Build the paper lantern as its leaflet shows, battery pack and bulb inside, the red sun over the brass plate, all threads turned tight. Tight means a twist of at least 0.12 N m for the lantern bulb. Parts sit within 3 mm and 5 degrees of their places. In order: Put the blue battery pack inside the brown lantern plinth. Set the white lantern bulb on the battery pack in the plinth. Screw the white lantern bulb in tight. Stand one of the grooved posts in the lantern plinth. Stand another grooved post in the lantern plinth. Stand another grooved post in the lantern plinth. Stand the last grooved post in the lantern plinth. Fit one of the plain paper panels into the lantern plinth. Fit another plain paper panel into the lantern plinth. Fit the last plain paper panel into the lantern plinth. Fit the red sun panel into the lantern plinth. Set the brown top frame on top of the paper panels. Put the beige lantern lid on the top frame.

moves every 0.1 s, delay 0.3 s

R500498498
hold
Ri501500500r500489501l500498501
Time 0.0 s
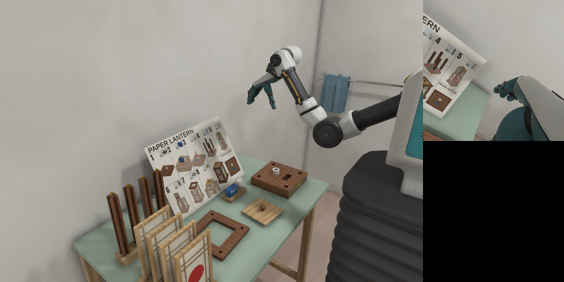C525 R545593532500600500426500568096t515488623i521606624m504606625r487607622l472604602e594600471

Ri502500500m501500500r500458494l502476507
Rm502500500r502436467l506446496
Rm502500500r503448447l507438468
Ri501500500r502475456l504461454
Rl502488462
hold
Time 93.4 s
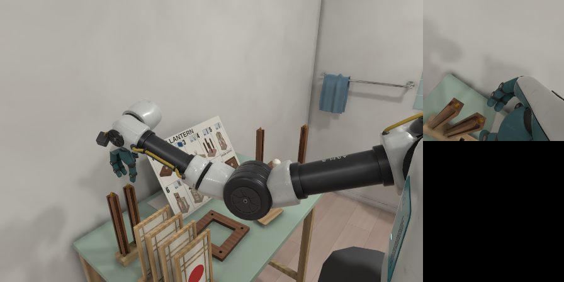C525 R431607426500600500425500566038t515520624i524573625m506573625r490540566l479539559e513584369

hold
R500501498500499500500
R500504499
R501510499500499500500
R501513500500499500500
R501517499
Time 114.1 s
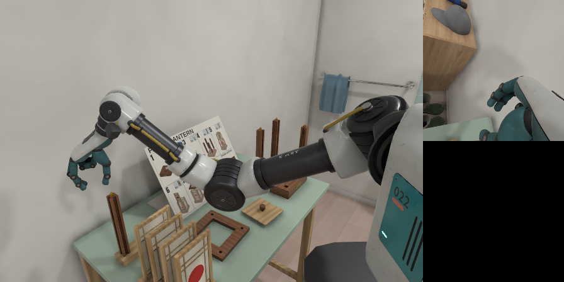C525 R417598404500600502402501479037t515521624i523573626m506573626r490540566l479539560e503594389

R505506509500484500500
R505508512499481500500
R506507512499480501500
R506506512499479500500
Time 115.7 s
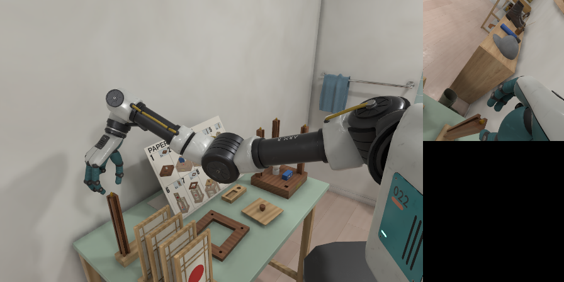C525 R422608416500600500434500425037t515521624i523573626m506573626r490540566l479539560e502582400

R502509499
R502512499
R502516499
R502518499
R502518498
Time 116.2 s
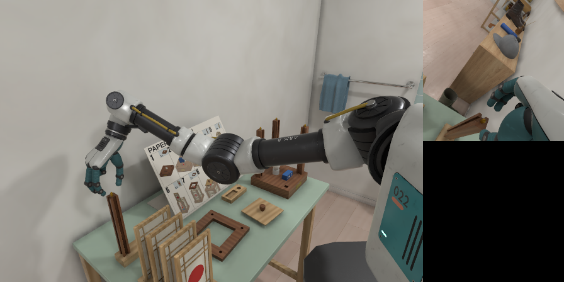C525 R422610416500600500434500425037t515521624i523573626m506573626r490540566l479539560e502583400

R501515498t500505500i500495500m500494500
R501511498
R502507499i500494500m500494500
Rt500504500i500494500m500494500
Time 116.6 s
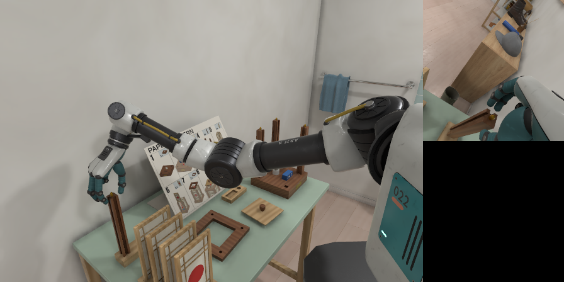C525 R422617416500600500434500425037t515521624i523573626m506573626r490540566l479539560e504586400

Rt500504500i500494500m500494500
Rt500504500i500494500m500494500
Rt500499500i500494500m500499500
Rt500506498i500497499m500497498l500500499
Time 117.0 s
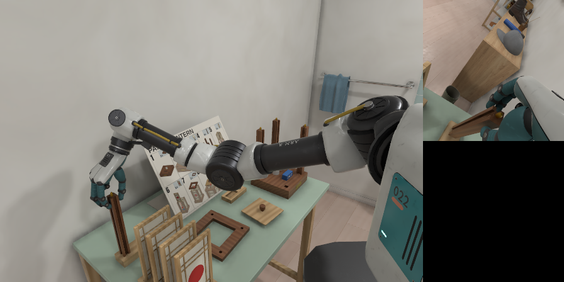C525 R422621416500600500434500425025t515526624i523566626m506566626r490540566l479539560e504587400

Rt501518495i499493497m499492496r500500497l500500498
Rt503529490i498490495m499488494l500500497
Rt503529489i498488495m499487494r500500497
Rt503528490i498486495m499486494r500500497l501500497
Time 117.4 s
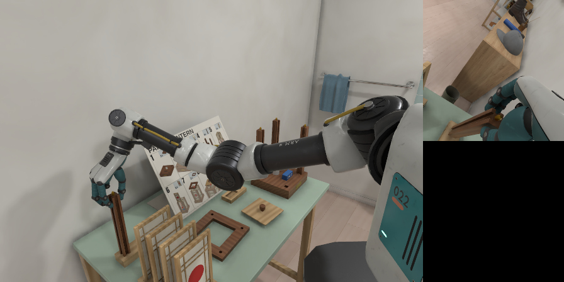C525 R422621416500600500434500425022t515526625i524561626m506563626r490540566l479539560e504587400

Rr500500497
Rr500500497l501501498
R501496498r500500497l500500498
R501493498
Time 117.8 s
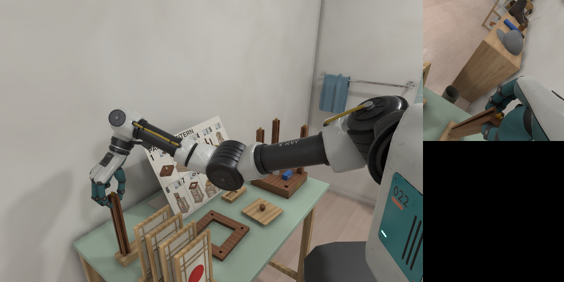C525 R422621416500600500434500425018t515529624i524562625m506562625r490540563l479539556e504587400

R501488498r500501497l500500498
R502482499
R503476502
R505471508r499501499l500501499
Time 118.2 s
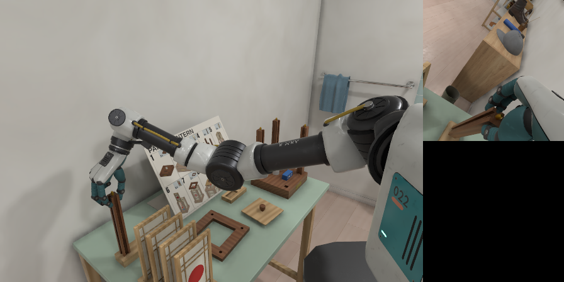C525 R422621416500600500434500425018t515529624i524562625m505562625r491540559l479539554e504587400

R509473520
R515481535
R518489542r500501499l500501499
R517489539
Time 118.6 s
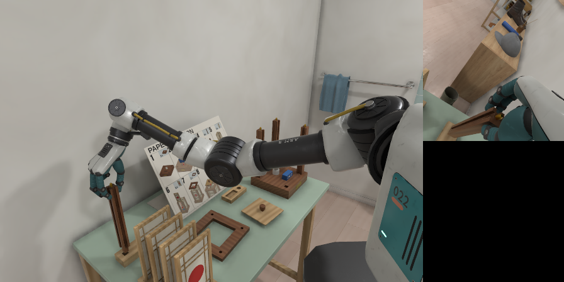C525 R422613417500600500434500425018t515529624i524562625m505562625r490541557l479540552e504584401

R513488528
R509490517
R506493508
hold
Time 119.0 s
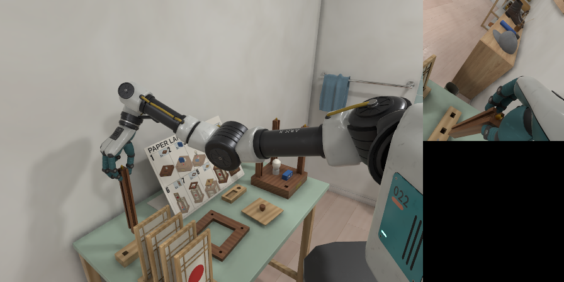C525 R428608432500600500434500425018t515529624i524562625m505562625r490542556l478541551e505577408

hold
hold
hold
hold
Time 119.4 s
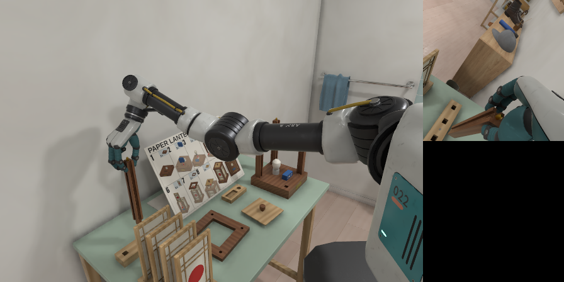C525 R430605437500600500434500425018t515529624i524562625m505562625r490542556l478541551e505573410

hold
R502498497
hold
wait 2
B497502496
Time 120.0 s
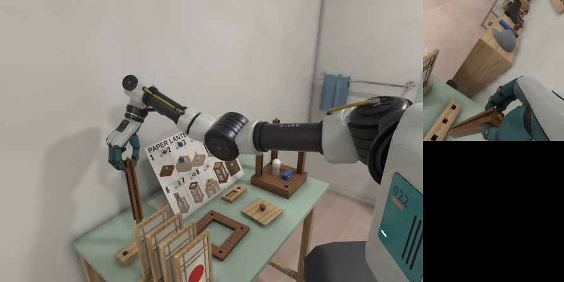C525 R430606437500600500434500425018t515529624i524562625m505562625r490542556l478541551e505573410

Rt502528490m500487495r500501500 B489507484
B477515466
B466522449
B458528437
